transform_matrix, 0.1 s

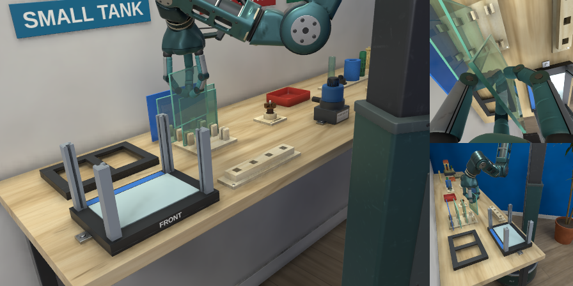R 264 346 1006, 1 -1 -100, -97 25 -1, 0, tips 0 -4 150, 10 6 150, -6 4 148. Base. Camera -608 411 1238, 92 -12 -38, -16 -99 -6
matrix: -0.247 -0.969 0.010 0.264 -0.969 0.246 -0.013 0.346 0.010 -0.013 -1.000 1.006; gripper: 0.000; thumb: 0.000 -0.004 0.150; index: 0.010 0.006 0.150; middle: -0.006 0.004 0.148
base: 0.000 0.000 0.000

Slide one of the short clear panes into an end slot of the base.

matrix: -0.089 -0.996 0.013 0.238 -0.996 0.088 -0.015 0.382 0.014 -0.015 -1.000 1.017; gripper: 0.029; thumb: 0.000 0.021 0.132; index: -0.020 -0.012 0.124; middle: 0.020 -0.012 0.125
